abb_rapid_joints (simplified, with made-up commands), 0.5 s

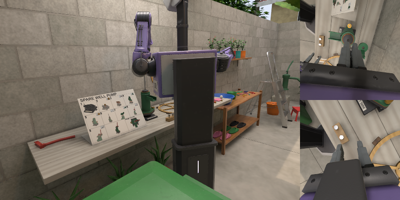R joints 107 46 54 122 -57 -46 -32, 381 -57 959, -11 49 -87, 98 21 0, 36. L joints 167 -8 12 96 23 -96 -15, 452 179 1217, -14 22 -97, 85 53 0, 8. Torso joints 822. Base. Camera -929 364 1282, 96 -16 -23, -17 -98 -5
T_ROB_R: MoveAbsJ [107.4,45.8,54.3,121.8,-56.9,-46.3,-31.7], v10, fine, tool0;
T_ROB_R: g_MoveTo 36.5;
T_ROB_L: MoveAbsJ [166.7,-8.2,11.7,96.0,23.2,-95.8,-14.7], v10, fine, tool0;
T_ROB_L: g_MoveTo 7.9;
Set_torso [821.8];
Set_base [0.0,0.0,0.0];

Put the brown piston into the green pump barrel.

T_ROB_R: MoveAbsJ [107.4,45.9,54.3,121.9,-57.0,-46.3,-31.8], v10, fine, tool0;
T_ROB_L: MoveAbsJ [159.7,-7.2,13.4,102.8,13.5,-79.5,-16.1], v150, fine, tool0;
T_ROB_L: g_MoveTo 0.0;
